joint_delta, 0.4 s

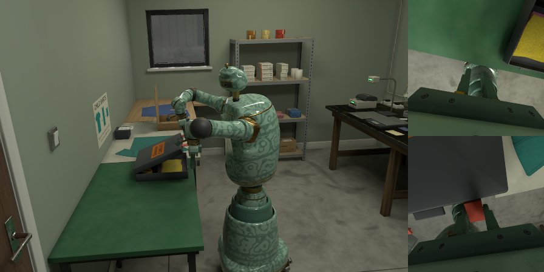R joints 116 49 -97 124 -105 110 -140, 377 -187 181, -18 0 -98, -2 -100 1, 32. L joints 122 39 -112 137 117 -88 120, 361 143 127, 6 1 -100, -1 -100 -1, 24. Torso joints 257. Base. Camera 436 1666 803, -9 -94 -32, -99 10 -3

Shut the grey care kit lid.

R396507455545427411575494 L500500500499500500500500 B500500500
